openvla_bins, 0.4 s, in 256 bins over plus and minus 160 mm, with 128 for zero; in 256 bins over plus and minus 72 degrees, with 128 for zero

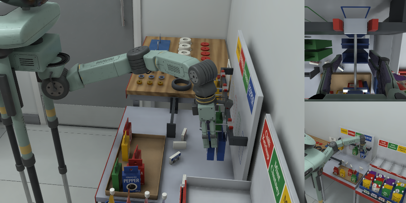R 199 119 1145, 17 85 50, -12 52 -85, 74. Base. Camera 918, 0 -85 -52

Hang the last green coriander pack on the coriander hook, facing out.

76 126 133 128 128 128 157 128 128 128
